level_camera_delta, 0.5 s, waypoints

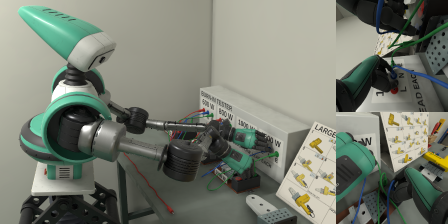R 280 695 1237, 27 88 39, 83 0 -56, 0, tips 18 35 124, 18 56 126, 7 43 74, -10 40 65, -22 38 59. L 371 643 1328, 86 45 24, -40 28 87, 13, tips 16 -27 124, 15 -66 126, 6 -43 74, -10 -40 66, -22 -39 59. Base. Camera 1559, -1 34 94, 100 2 0

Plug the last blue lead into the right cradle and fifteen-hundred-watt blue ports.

R500497498500500500510t497495500i497510499m501500500r500500500l501500501 L501500500500500500498t498498501i500501500m500500500r500500500l501500501 B500500500
